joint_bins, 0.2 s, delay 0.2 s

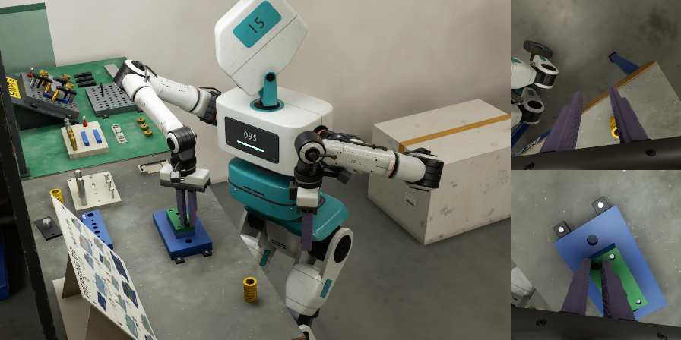R joints 125 17 -112 106 -59 73 55, 383 -38 928, 0 0 -100, 38 -93 0, 17. L joints 139 72 -111 114 114 -108 -14, 350 350 1018, 1 0 -100, 84 55 1, 39. Torso joints 272. Base. Camera 1433 1108 1994, -66 -56 -51, -64 77 -2

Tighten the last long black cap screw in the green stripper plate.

115 131 141 126 119 140 43 33 128 128 128 128 128 128 128 79 128 128 128 128
